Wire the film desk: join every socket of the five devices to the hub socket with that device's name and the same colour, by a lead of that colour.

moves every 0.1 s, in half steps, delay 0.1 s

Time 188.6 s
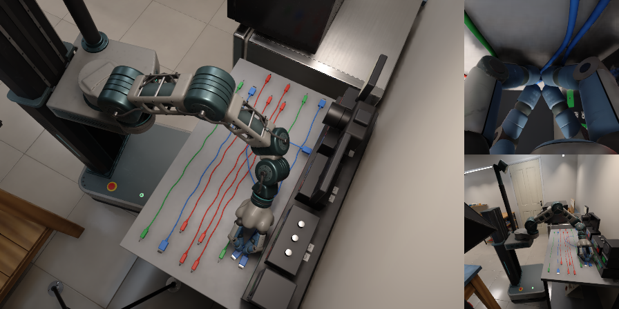C568 R512752282474572435547450427008t500486655i512500654m500513655r487500655e489660352

R500500500
hold
hold
R500504500t500503501i497500501m500496501r504500501
R500506500r504500500
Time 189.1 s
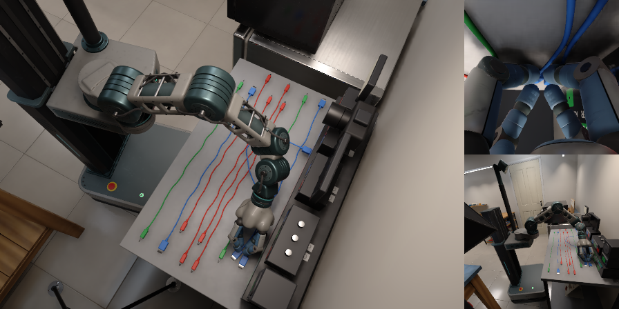C568 R512752282474572435547450427015t500484657i516500657m500517657r483500657e489660352

R500508500t500504501i496500501m500495500r505500500
Rt500498500i496500500m500494499r506500499
Ri495500500m500494500r505500500
Ri495500500m500494500r505500500
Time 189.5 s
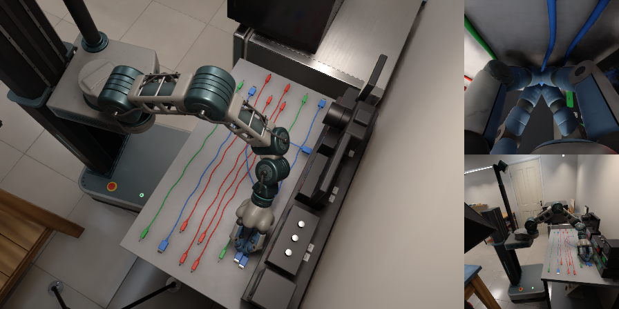C568 R512753282475572435547450427006t500487657i512500658m500512658r488500658e489660352

R498502502i494500500m500493499r501500499
R497498508i493500499m500492498
R498496516502498500500i492500499m500490498
R501498526500496500500t500501500i493500497m500492496r506500498
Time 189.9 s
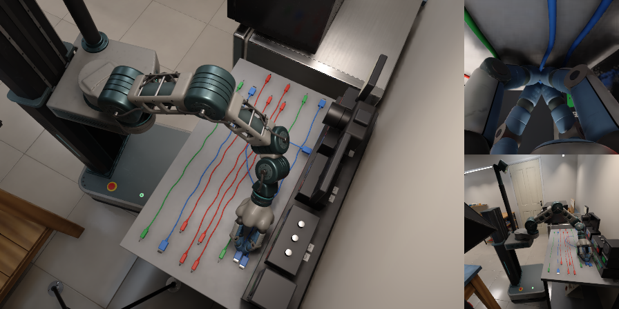C568 R512752283475572435547450427007t500485657i510500660m500511660r488500658e489659352

R501500530t500505498i487500492m500486492r512500495
R503500530500496502500t500509496i482500489m500480488r517500492
R502502522t500503501i492500498m500491497r505500500
R502504516t500503501r505500500
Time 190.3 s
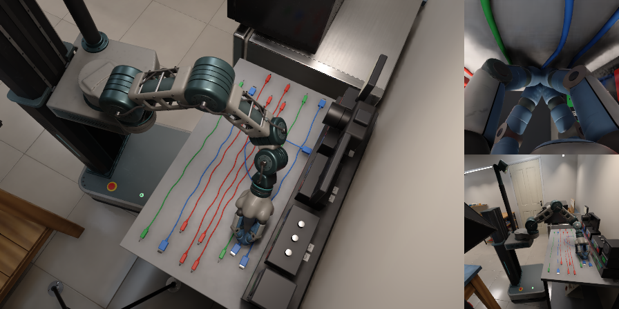C568 R512752289476572434549451428004t500488656i509500659m500510660r491500658e489657356

Rt500504500r507500499
Rt500507499r509500498
R500504502
Rt500508498r508500497
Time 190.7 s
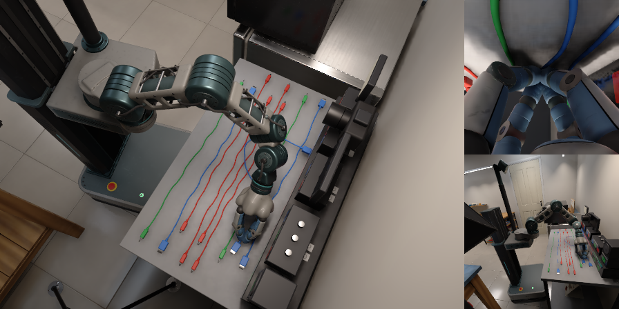C568 R512752290476571434549451428005t500488659i509500661m500512662r491500661e489657357

Rt500509498
Rt500510498
Rt500495497i508500495m500504495r493500496
Rt500483497i524500494m500516496r481500497
Rt500474498i535500491m500525496r473500497
